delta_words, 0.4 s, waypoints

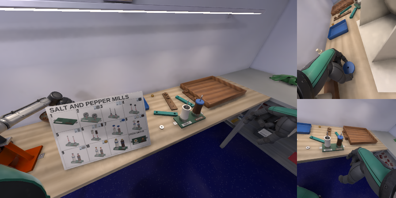R 356 297 206, -33 94 7, 22 0 98, 44, tips 15 7 124, 15 87 125, 6 44 74, -10 40 66, -21 39 59. L -379 488 423, 9 99 -14, -83 0 -56, 26, tips 15 -17 124, 16 -73 125, 6 -44 70, -10 -40 62, -21 -39 56. Base. Camera 507, -1 61 80, 100 2 0

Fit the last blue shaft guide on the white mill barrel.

R right 0 close 1t500500500i500500500m499500500r500500500l500500500 L up 3 tipaway 0 close 15t501482497i502516496m500500495r500499496l500499497 B500500500
